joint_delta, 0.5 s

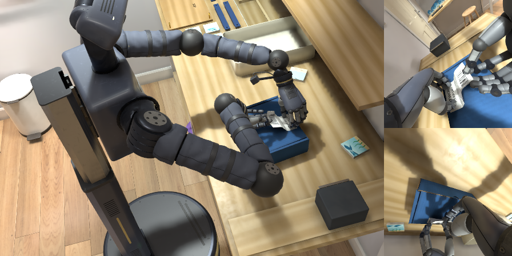R joints 60 43 -86 127 27 -82 -66, 495 -143 905, 91 -24 -34, -21 44 -87, 0, tips 15 41 123, 21 50 125, 4 58 127, -13 54 122, -28 55 109. L joints 72 -6 -81 43 99 -60 -54, 576 -151 872, 0 1 -100, 7 100 1, 34, tips 15 -22 124, 21 -72 125, 4 -71 126, -13 -71 122, -27 -74 109. Torso joints 702. Base. Camera -60 -965 2030, 21 63 -75, 88 -45 -13

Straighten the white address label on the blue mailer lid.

R500500500499501501499500t502509497i499491497m500499500l500500500 L491493501483498503487501t500500500i500499500m500500500l500500500
